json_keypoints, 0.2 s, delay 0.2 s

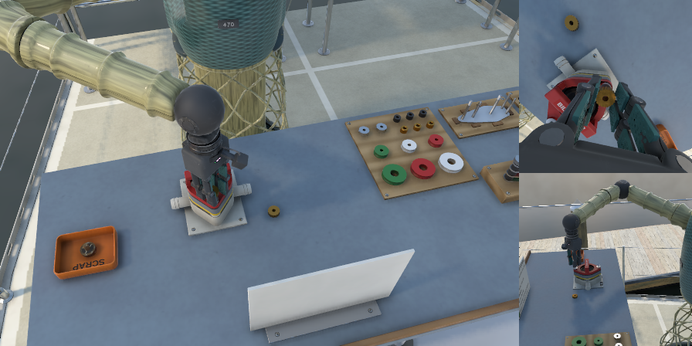R 756 -68 138, 0 0 -100, 74 -68 0, 25. Base. Camera 1305 -17 879, -62 6 -78, 10 100 0
{"arm": {"points": [755.7, -67.9, 258.0, 739.3, -52.3, 138.0, 772.6, -82.9, 138.0]}, "base": [0.0, 0.0, 0.000]}

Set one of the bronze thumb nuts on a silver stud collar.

{"arm": {"points": [754.8, -68.3, 249.9, 747.7, -61.1, 129.9, 762.8, -74.9, 129.9]}, "base": [0.1, 0.0, 0.000]}
